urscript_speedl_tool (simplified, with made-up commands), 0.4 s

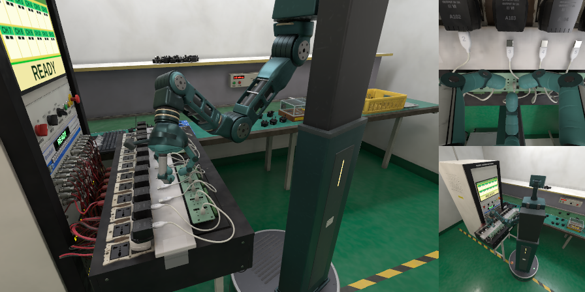R -129 337 546, 4 100 5, 19 -5 98, 22, tips 0 -19 136, 17 10 137, -17 10 136. Base. Camera 540, -1 41 91, 100 2 0

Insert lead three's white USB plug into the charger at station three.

speedl(in_tool([-0.006, -0.003, 0.035, 0.08, 0.03, 0.03]), a=5)
rq_move(216)
set_thumb([0.000, 0.000, 0.000])
set_index([0.000, 0.000, 0.000])
set_middle([0.000, 0.000, 0.000])
set_base([0.000, 0.000, 0.000])
